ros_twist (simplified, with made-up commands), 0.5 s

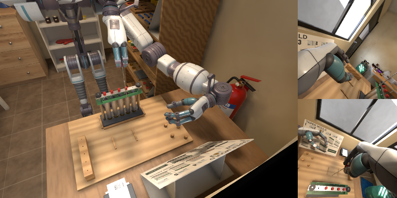R 573 132 440, 1 0 -100, 96 -28 1, 3, tips 21 45 153, 33 70 154, 9 68 154. L 771 276 274, -52 -78 -35, -80 59 -13, 42, tips 22 -27 153, 30 -89 155, 6 -89 154. Base. Camera 1145 -17 807, -63 32 -71, 41 91 4

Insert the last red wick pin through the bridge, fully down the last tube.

right_twist: {linear: {x: -0.114, y: 0.116, z: 0.027}, angular: {x: 0.00, y: -0.01, z: 0.02}}
right_gripper: {position: 0.000}
right_thumb: {thumb_x: 0.000, thumb_y: 0.000, thumb_z: 0.000}
right_index: {index_x: 0.000, index_y: 0.000, index_z: 0.000}
right_middle: {middle_x: 0.000, middle_y: 0.000, middle_z: 0.000}
left_twist: {linear: {x: 0.000, y: 0.000, z: 0.000}, angular: {x: 0.00, y: 0.00, z: 0.00}}
left_gripper: {position: 0.042}
left_thumb: {thumb_x: 0.000, thumb_y: 0.000, thumb_z: 0.000}
left_index: {index_x: 0.000, index_y: 0.000, index_z: 0.000}
left_middle: {middle_x: 0.000, middle_y: 0.000, middle_z: 0.000}
cmd_vel: {linear: {x: 0.000, y: 0.000}, angular: {z: 0.000}}
